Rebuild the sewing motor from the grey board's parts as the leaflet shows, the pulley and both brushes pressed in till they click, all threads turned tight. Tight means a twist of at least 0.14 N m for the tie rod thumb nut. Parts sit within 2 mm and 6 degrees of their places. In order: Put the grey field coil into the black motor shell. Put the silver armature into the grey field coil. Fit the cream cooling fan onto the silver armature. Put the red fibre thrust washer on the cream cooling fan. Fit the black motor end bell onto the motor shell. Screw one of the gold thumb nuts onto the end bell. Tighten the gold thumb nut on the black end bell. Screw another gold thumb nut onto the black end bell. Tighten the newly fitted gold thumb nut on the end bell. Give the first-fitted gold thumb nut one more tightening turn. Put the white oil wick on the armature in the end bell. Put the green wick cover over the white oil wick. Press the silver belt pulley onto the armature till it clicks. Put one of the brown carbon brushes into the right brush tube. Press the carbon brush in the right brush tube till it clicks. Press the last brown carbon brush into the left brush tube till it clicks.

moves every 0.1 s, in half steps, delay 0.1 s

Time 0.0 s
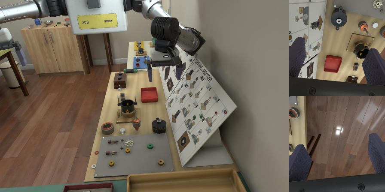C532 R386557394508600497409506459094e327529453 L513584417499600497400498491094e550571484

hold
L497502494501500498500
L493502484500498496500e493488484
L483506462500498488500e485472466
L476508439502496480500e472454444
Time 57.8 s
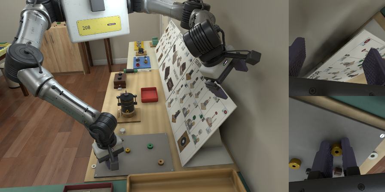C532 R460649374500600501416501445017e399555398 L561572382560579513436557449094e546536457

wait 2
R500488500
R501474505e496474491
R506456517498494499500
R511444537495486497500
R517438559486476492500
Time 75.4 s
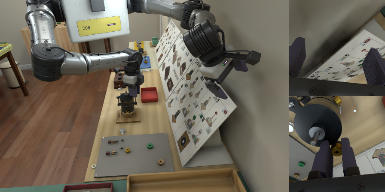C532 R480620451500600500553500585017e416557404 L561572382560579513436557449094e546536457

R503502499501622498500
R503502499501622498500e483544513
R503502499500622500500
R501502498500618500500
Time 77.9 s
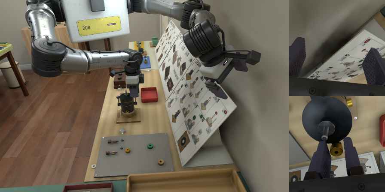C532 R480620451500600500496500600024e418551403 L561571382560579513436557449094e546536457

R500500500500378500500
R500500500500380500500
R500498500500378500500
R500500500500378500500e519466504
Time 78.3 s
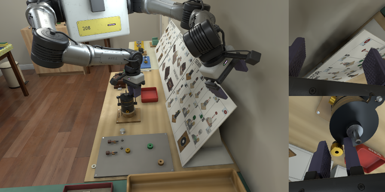C532 R480621451500600500420500561024e422544403 L561571382560579513436557450094e546536457

R500500500500378500500
R502500501500378500500
R500500500500378500500
R500500500500378500500e518468506
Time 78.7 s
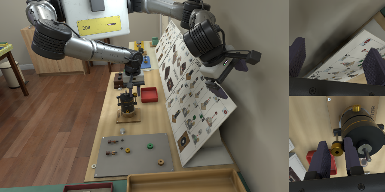C532 R480621451500600500403500478024e425537403 L561571382560579513436557449094e546536457

R500500500501378498500
R500498500501378498500
R500498500500382500500
R500500500498404499500e515474506
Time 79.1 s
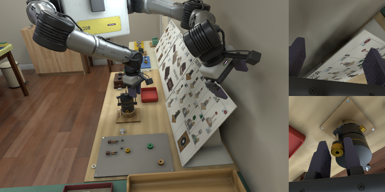C532 R480621451500600501455501411024e428532404 L561572382560579513436557450094e546536457

R500500500498432499476
R500500500500468500500
R500498500500500500500
R500500500500530500500
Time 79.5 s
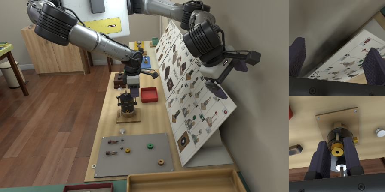C532 R480620451500600500505500400024e430528405 L561572382560579513436557450094e546537457

R500500500500552500500
R500500500502582501500
R499500502502606501500
R499500502500618500500
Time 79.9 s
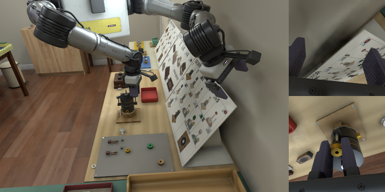C532 R481620450500600500469500405017e429530405 L561571382560579513436557449094e546537457

R499500502500622500500
R499500502500624500500e488528497
R501502503502622501500
R501502503502622501500
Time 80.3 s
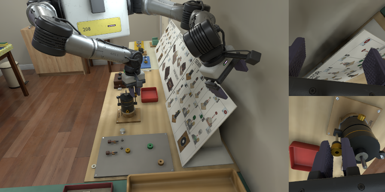C532 R480620450500600500407500462017e426536403 L561571382560579513436557450094e546537457

R501502503500622500500e486528496
R501502503500622500500
R502502501501622498500
R502502501501622498500
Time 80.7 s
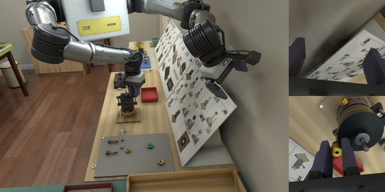C532 R480620450500600500412500547017e423542403 L561572382560579513436557449094e546536457

R502502501501622498500e484532500
R502502501503622499500
R502502501500622500500
R502502501500622500500
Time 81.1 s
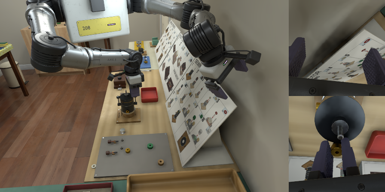C532 R480620450500600500479500598017e419549403 L561572382560579513436557449094e546536457

R502502501500622500500
R503502499501622498500e484538507
R503502499501622498500
R503502499501622498500
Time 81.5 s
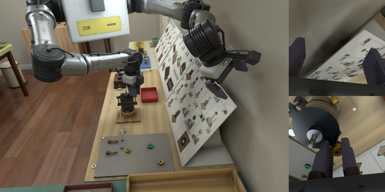C532 R480621451500600500562500579017e415558404 L561572382560579513436557449094e546536457

R503502499501622498500
R503502499501624498500e482544515
R501502498500620500500
R501502498500596500500
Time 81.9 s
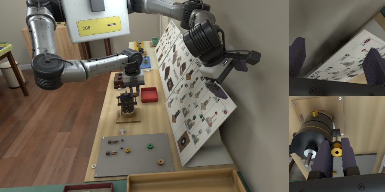C532 R480621451500600500600500502017e412567407 L561572382560579513436557450094e546536457

R501502498500570500500
R501502498500538500500
hold
hold
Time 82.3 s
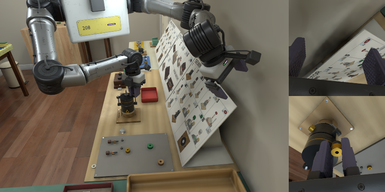C532 R480621451500600500587500451017e410573409 L561572382560579513436557449094e546536457

R500502500500494500510
R500500500500486500507
R500500500500468500500e503482490
R501500498500446500500
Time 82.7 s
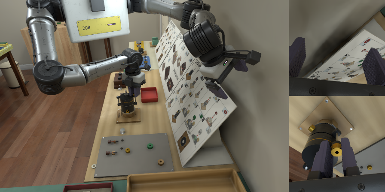C532 R480621451500600500589500454017e410573409 L561572382560579513436557449094e546536457

R501500498500416500500
R500500500500392500500e513458482
R499500502500382500500
R500500500500378500500
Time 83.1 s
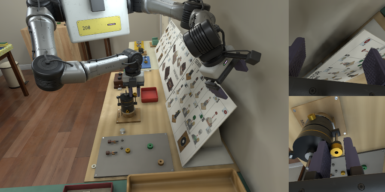C532 R480621451500600500600500508024e412567406 L561572382560579513436557449094e546536457

R500500500500378500500e517454487
R500500500500378500500
R500498500500380500500
R500498500500378500500
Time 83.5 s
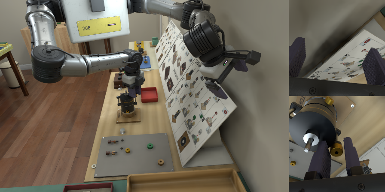C532 R480621450500600500558500582024e416557404 L561572382560579513436557450094e546536457

R500500500500378500500e519456495
R500500500500378500500
R501500498500378500500
R500500500500378500500
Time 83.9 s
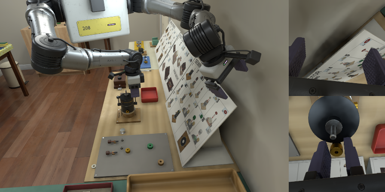C532 R480621451500600500474500597024e419549403 L561571382560579513436557449094e546536457

R500500500500378500500
R500500500500378500500e520462502
R500500500498378499500
R500498500498378499500
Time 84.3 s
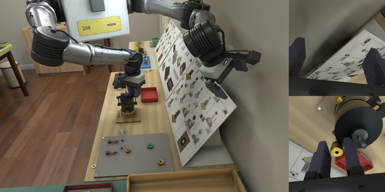C532 R480621451500600501409500542024e423542403 L561572382560579513436557449094e546536457

R500500500500378500500
R500500500500378500500
R500500500500378500500e516466505
R500498500500378500500
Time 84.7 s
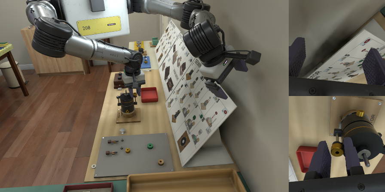C532 R480621450500600500410500457024e426536403 L561572382560579513436557449094e546536457

R500498500500378500500
R500500500500382500500
R500500500500404500500
R500500500500432500476
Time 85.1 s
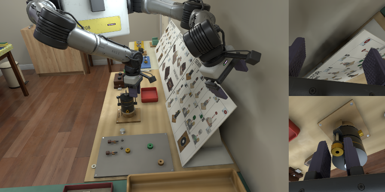C532 R480621451500600500475500403024e429530405 L561572382560579513436557449094e546536457

R500500500
R500500500500500500500e503496502
R500500500500530500500
R500500500500552500500
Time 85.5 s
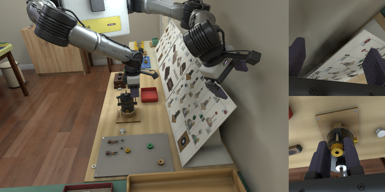C532 R480621450500600500503500400024e430529405 L561572382560579513436557449094e546536457

R499500502500582500500
R499500502500608500500
R499500502500620500500e489524496
R499500502500622500500
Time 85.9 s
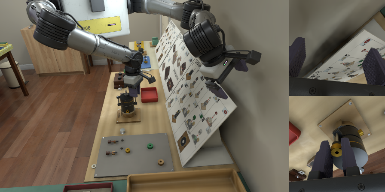C532 R480621450500600500450500413017e428532404 L561571382560579513436557449094e546536457

R499500502500622500500
R501500503500622500500e486532496
R501500503501622498500
R501500503501622498500e482528494
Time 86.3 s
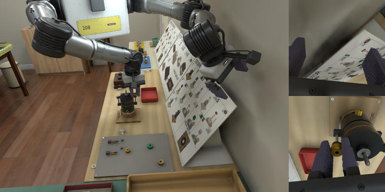C532 R480621450500600500402500483017e425537403 L561572382560579513436557449094e546536457

R501500503503622499500
R501500503503624499500
R502500501500624500500e484534500
R502502501500622500500
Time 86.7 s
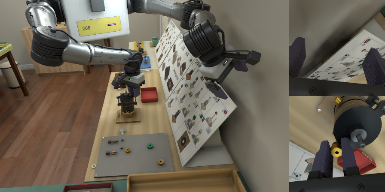C532 R480621450500600500424500565017e421544402 L561572382560579513436557449094e546536457

R502502501500622500500
R502502501501622498500e483536502
R502502501501624498500
R502502501501622498500
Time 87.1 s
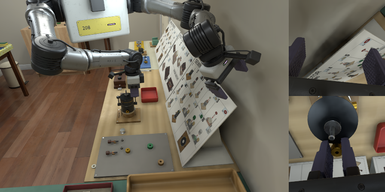C532 R480621450500600500501500600017e418551403 L561572382560579513436557449094e546536457

R503502499501624498500
R503502499503622499500e483540509
R503502499503622499500
R503502499500622500500
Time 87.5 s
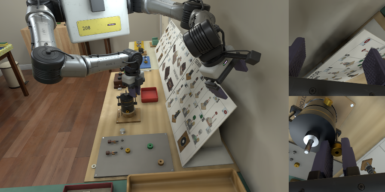C532 R480621451500600500578500563017e415560404 L561572382560579513436557450094e546536457

R503502499500624500500
R501502498500618500500e484544516
R501502498500596500500
R501502498500570500500
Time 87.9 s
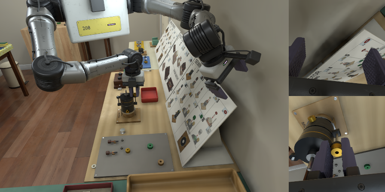C532 R480621451500600500598500482017e411569407 L561572382560579513436557450094e546536457

R501502498500540500500
hold
hold
hold
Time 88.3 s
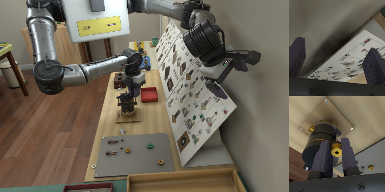C532 R480621451500600500587500451017e410573409 L561572382560579513436557449094e546536457

R501500498500494500510
R501500498500486500507
R501500498500468500500
R500500500500446500500e507474488
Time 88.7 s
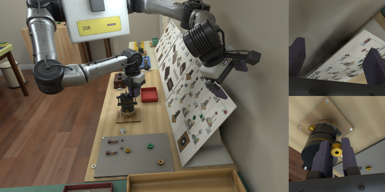C532 R480621451500600500590500457022e410573409 L561572382560579513436557450094e546536457

R500500500500418500500
R500500500500394500500
R500500500500380500500e516454484
R500498500500378500500
